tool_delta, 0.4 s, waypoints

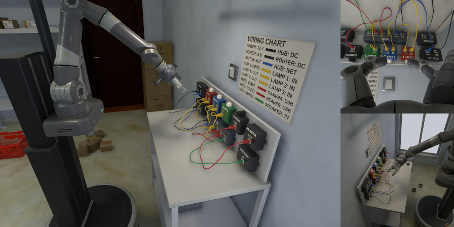R 71 368 1058, 65 74 14, -21 0 98, 50, tips 0 -38 159, 30 125 157, 0 35 161, -30 124 157. Camera 671, 0 45 89, 100 1 0

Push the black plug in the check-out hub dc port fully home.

done
